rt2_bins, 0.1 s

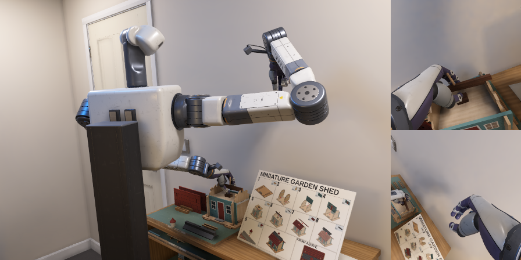R 362 -423 589, 0 0 -100, 100 0 0, 14, tips 15 32 124, 23 61 126, 6 61 125, -10 40 66, -21 39 59. L 486 -176 146, 21 -32 -93, -91 28 -30, 19, tips 16 -31 124, 24 -65 125, 6 -64 125, -10 -40 66, -21 -39 59. Base. Camera -943 -630 668, 91 39 -15, 38 -92 -7

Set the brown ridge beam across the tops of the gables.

0 128 128 128 128 128 128 217 128 128 128 128 128 128 128 128 128 128 128 128 128 128 128 128 128 129 133 130 122 177 127 129 128 128 128 128 128 128 128 128 128 128 128 128 128 128 128 128
